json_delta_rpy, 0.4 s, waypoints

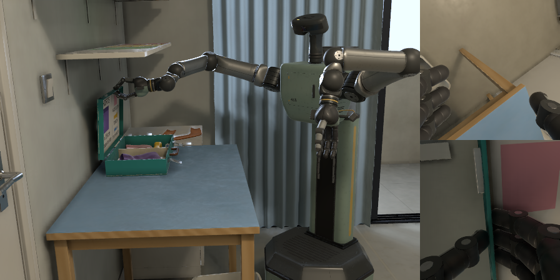R 793 -547 1102, 78 -62 -10, -8 6 -100, 0, tips 0 -9 144, 23 9 146, 0 9 145, -23 9 145. L 600 457 970, 41 18 -90, 84 32 44, 81, tips 0 50 145, 23 -49 147, 0 -49 146, -23 -49 147. Base. Camera 1736 1293 1352, -61 -76 -24, -77 63 -3

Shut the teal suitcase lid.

{"right": {"position": {"x": -28.0, "y": 21.4, "z": -5.0}, "rotation": {"roll": -1.0, "pitch": -1.5, "yaw": 0.1}, "thumb": {"thumb_x": 0.0, "thumb_y": 7.2, "thumb_z": -3.3}, "index": {"index_x": 0.0, "index_y": -3.2, "index_z": -1.2}, "middle": {"middle_x": 0.0, "middle_y": -2.9, "middle_z": -1.2}, "ring": {"ring_x": 0.0, "ring_y": -2.9, "ring_z": -1.0}}, "left": {"position": {"x": 0.2, "y": -0.2, "z": -0.1}, "thumb": {"thumb_x": 0.0, "thumb_y": 0.8, "thumb_z": -0.1}, "index": {"index_x": 0.0, "index_y": -0.4, "index_z": 0.0}, "middle": {"middle_x": 0.0, "middle_y": -0.4, "middle_z": 0.0}, "ring": {"ring_x": 0.0, "ring_y": -0.4, "ring_z": 0.0}}}
